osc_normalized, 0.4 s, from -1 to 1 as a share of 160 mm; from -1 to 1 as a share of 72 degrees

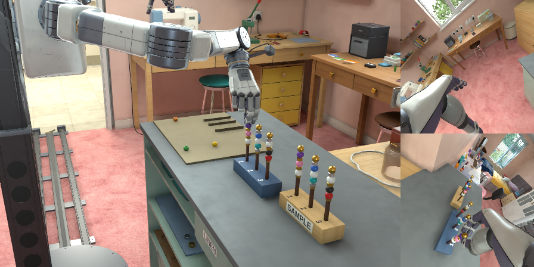R 520 -412 173, 1 0 -100, -15 -99 0, 8, tips 13 36 124, 24 59 125, 6 58 125, -10 42 56, -22 42 51. L 500 375 385, 0 0 -100, -96 -29 0, 96, tips 15 12 123, 21 -106 124, 4 -106 125, -13 -107 122, -28 -104 102. Base. Camera -22 -1452 591, 33 87 -37, 93 -36 0

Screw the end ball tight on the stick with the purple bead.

[0.000, 0.000, 0.000, 0.000, 0.000, 0.000, 0.64, -0.027, -0.086, 0.015, 0.008, 0.065, 0.013, 0.001, 0.065, 0.014, 0.001, -0.008, 0.003, 0.000, 0.000, 0.000, 0.000, 0.000, 0.000, 0.000, 0.000, 0.000, -1.00, 0.000, 0.000, 0.000, 0.000, 0.000, 0.000, 0.000, 0.000, 0.000, 0.000, 0.000, 0.000, 0.000, 0.000, 0.000, 0.000, 0.000, 0.000]
